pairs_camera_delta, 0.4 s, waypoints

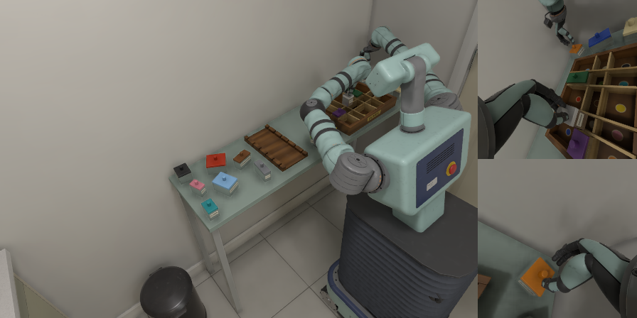R 658 -491 1704, 15 79 59, -24 -55 80, 36, tips 13 15 105, 20 63 105, 6 64 105. L 492 -300 1453, 11 69 71, 5 71 -70, 7, tips 13 -29 104, 20 -48 105, 5 -49 105. Base. Camera 978, -13 -72 -68

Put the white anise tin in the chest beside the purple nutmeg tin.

R: position x=-1 y=+0 z=+0 rotation rx=+0.0 ry=+0.0 rz=+0.0 grip=-1 thumb thumb_x=+0 thumb_y=+0 thumb_z=+0 index index_x=+0 index_y=-1 index_z=+0 middle middle_x=+0 middle_y=+0 middle_z=+0 | L: position x=+1 y=+7 z=+10 rotation rx=+0.0 ry=+0.4 rz=-0.9 grip=-7 thumb thumb_x=+1 thumb_y=-9 thumb_z=-2 index index_x=-1 index_y=+4 index_z=-1 middle middle_x=+0 middle_y=+5 middle_z=-2 | base forward=+0 left=+0 turn_left=+0.0
